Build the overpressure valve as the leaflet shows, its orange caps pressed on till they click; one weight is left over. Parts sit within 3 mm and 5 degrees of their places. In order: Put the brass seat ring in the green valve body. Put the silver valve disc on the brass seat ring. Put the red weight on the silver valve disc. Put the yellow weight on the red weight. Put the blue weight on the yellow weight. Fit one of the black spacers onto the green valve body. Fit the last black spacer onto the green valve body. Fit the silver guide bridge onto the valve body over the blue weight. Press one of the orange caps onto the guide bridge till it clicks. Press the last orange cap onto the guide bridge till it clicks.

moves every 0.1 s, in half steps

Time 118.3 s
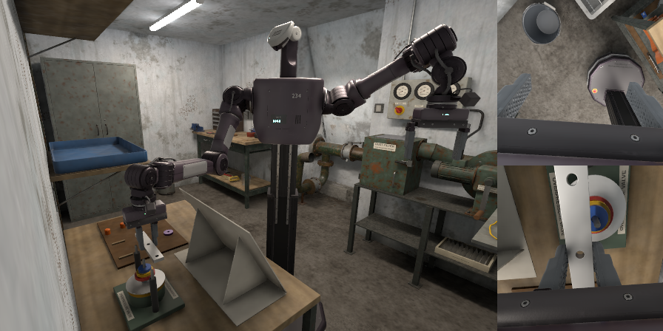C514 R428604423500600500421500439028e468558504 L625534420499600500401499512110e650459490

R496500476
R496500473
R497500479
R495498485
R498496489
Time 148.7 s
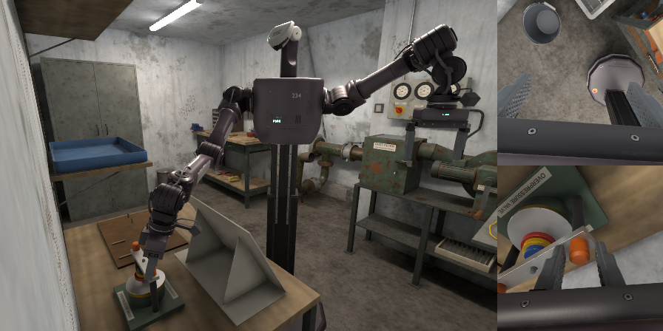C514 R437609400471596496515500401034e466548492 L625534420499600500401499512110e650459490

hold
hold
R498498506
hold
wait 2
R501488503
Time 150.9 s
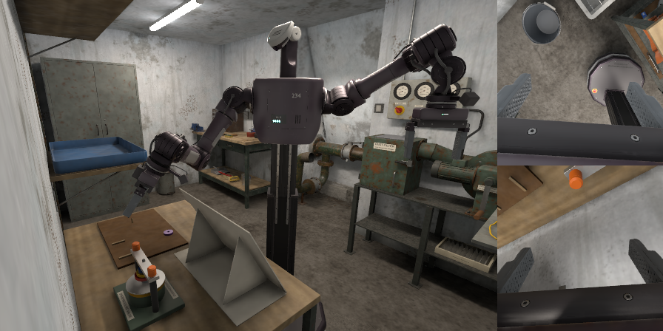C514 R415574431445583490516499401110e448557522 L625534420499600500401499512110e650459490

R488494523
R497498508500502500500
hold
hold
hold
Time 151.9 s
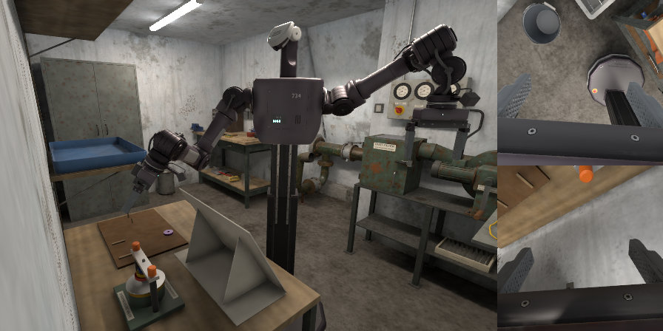C514 R413573434445583492514500401110e448558524 L625534420499600500401499512110e650459490

done
